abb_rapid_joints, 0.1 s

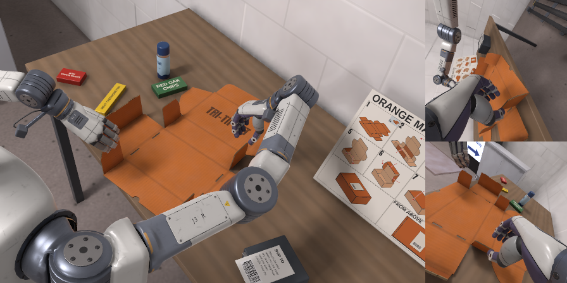R joints 80 25 -63 39 104 -92 -68, 668 -204 934, -14 1 -99, 10 99 0, 29, tips 15 25 124, 21 69 125, 4 69 125, -13 69 122, -28 72 109. L joints 59 58 -64 137 68 -56 -30, 422 93 933, 50 -5 -87, 10 100 0, 29, tips 15 -25 124, 21 -69 125, 4 -69 125, -13 -69 122, -28 -71 109. Torso joints 645. Base. Camera -109 -531 1798, 60 33 -73, 54 -84 7
T_ROB_R: MoveAbsJ [79.6,24.9,-62.8,38.9,103.8,-91.7,-68.3], vmax, fine, tool0;
T_ROB_R: g_MoveTo 29.3;
T_ROB_R: Set_thumb [15.2,24.6,124.0];
T_ROB_R: Set_index [20.7,68.6,125.1];
T_ROB_R: Set_middle [4.1,69.1,124.9];
T_ROB_R: Set_ring [-12.6,69.0,122.0];
T_ROB_R: Set_little [-27.9,72.1,109.4];
T_ROB_L: MoveAbsJ [59.0,57.8,-63.8,136.7,68.1,-55.8,-29.5], vmax, fine, tool0;
T_ROB_L: g_MoveTo 29.3;
T_ROB_L: Set_thumb [15.1,-24.8,124.0];
T_ROB_L: Set_index [20.8,-69.0,125.2];
T_ROB_L: Set_middle [4.1,-69.1,125.1];
T_ROB_L: Set_ring [-12.6,-69.5,121.9];
T_ROB_L: Set_little [-28.0,-71.1,109.5];
Set_torso [644.7];
Set_base [0.0,0.0,0.0];

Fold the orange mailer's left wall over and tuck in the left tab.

T_ROB_R: MoveAbsJ [79.2,24.8,-62.8,38.6,103.7,-91.4,-68.8], vmax, fine, tool0;
T_ROB_R: g_MoveTo 29.4;
T_ROB_R: Set_thumb [15.4,24.5,124.0];
T_ROB_R: Set_index [20.7,68.6,125.9];
T_ROB_R: Set_middle [4.1,69.2,124.8];
T_ROB_R: Set_little [-27.8,71.9,109.4];
T_ROB_L: MoveAbsJ [58.3,57.6,-64.2,136.5,67.3,-55.3,-29.7], vmax, fine, tool0;
T_ROB_L: g_MoveTo 29.4;
T_ROB_L: Set_thumb [15.2,-24.6,124.0];
T_ROB_L: Set_index [20.8,-69.1,125.2];
T_ROB_L: Set_middle [4.2,-68.9,124.7];
T_ROB_L: Set_ring [-12.6,-69.4,122.0];
T_ROB_L: Set_little [-27.9,-71.0,109.4];
